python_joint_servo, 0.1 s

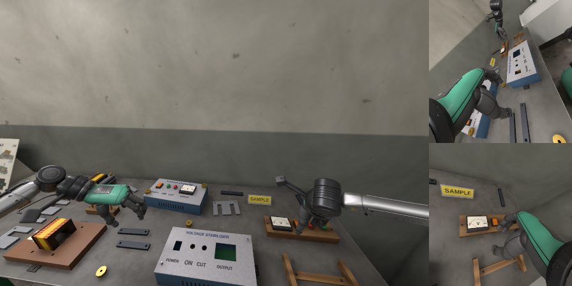R joints 106 58 -114 117 -123 75 -76, 491 -229 111, -2 13 -99, 80 -59 -10, 38, tips 15 20 124, 24 73 125, 6 73 125, -10 41 66, -21 39 60. L joints 1 72 8 104 117 -73 -64, 416 319 160, 10 -22 -97, -31 92 -24, 66, tips 15 -6 125, 24 -87 125, 6 -87 125, -10 -40 66, -21 -39 59. Torso joints 301. Base. Camera 125 11 544, 92 11 -38, 12 -99 -1
right.servo_j([1.854, 1.016, -1.991, 2.035, -2.153, 1.306, -1.318])
right.gripper.move(0.038)
right.move_thumb(0.015, 0.020, 0.124)
right.move_index(0.024, 0.073, 0.125)
right.move_middle(0.006, 0.073, 0.125)
right.move_ring(-0.010, 0.041, 0.066)
right.move_little(-0.021, 0.039, 0.060)
left.servo_j([0.015, 1.249, 0.141, 1.821, 2.050, -1.268, -1.116])
left.gripper.move(0.066)
left.move_thumb(0.015, -0.006, 0.125)
left.move_index(0.024, -0.087, 0.125)
left.move_middle(0.006, -0.087, 0.125)
left.move_ring(-0.010, -0.040, 0.066)
left.move_little(-0.021, -0.039, 0.059)
torso.move(0.301)
base.move(0.000, 0.000, 0.000)

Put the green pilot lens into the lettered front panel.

right.servo_j([1.856, 1.104, -2.013, 1.978, -2.191, 1.155, -1.576])
right.gripper.move(0.039)
right.move_middle(0.007, 0.073, 0.125)
right.move_little(-0.021, 0.040, 0.059)
left.servo_j([0.013, 1.249, 0.149, 1.802, 2.053, -1.278, -1.118])
left.move_middle(0.006, -0.088, 0.125)
